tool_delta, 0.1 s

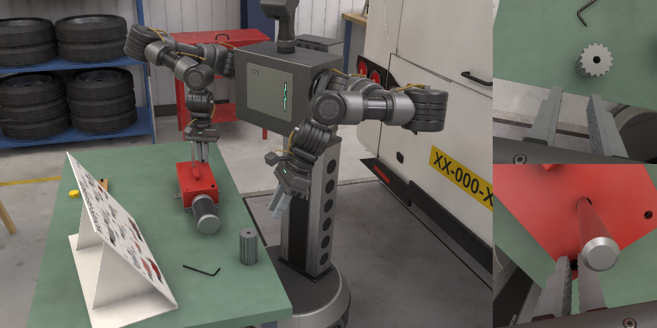R -154 706 1464, 0 100 0, -98 0 18, 9. L 67 627 999, -41 91 -10, -24 0 97, 27. Base. Camera 1633, 0 45 90, 100 1 0

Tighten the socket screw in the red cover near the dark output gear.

R500500499500500557491 L500500500 B500500500
